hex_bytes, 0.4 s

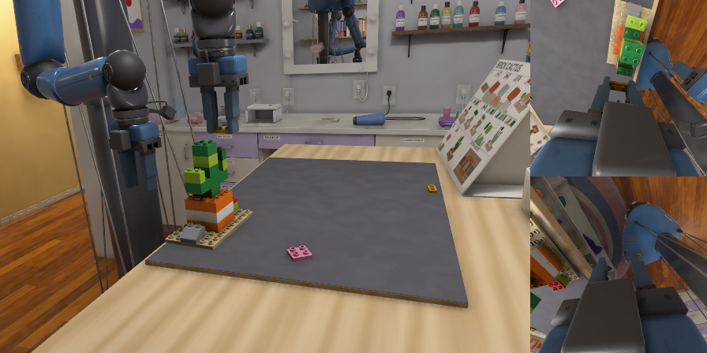R -267 247 801, 0 100 0, -87 0 50, 43. L -84 130 750, 0 100 0, -93 0 36, 31. Base. Camera 321, -1 29 96, 100 5 0

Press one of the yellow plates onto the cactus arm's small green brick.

80080080080080080089C8A187D7F380C7F3849FFF800800800
